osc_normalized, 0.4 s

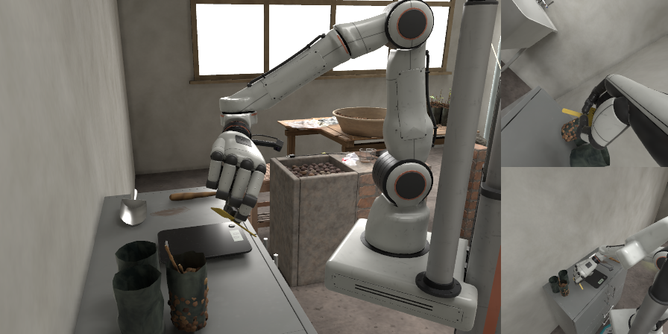R 300 397 957, 0 50 -87, -69 63 36, 0, tips 24 51 155, 27 78 157, 9 63 90, -14 60 80, -31 59 72. Camera -86 990 1297, 48 -82 -30, -87 -50 -1

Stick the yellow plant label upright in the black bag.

[0.051, 0.214, 0.284, 0.354, -0.253, 0.144, 1.00, 0.000, 0.000, 0.000, 0.000, 0.000, 0.000, 0.000, 0.000, 0.000, 0.000, 0.000, 0.000, 0.000, 0.000, 0.000]
